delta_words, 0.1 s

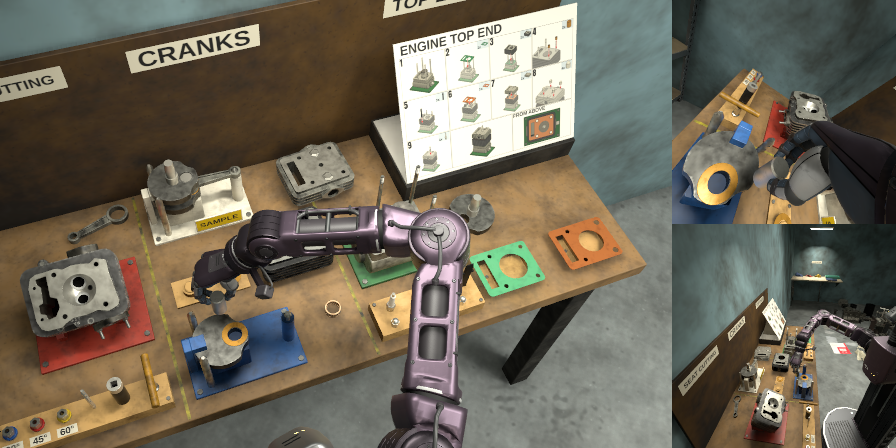R -166 1058 551, -1 100 0, -100 -1 -4, 18, tips 12 22 104, 20 54 105, 5 51 105, -9 35 47, -18 35 43. Base. Camera 1210, 3 83 56, 100 -4 0

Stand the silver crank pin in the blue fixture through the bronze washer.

R right 26 near 36 ccw 8 close 15t501517494i499491497m500492496r500500500l500500500 B500500500
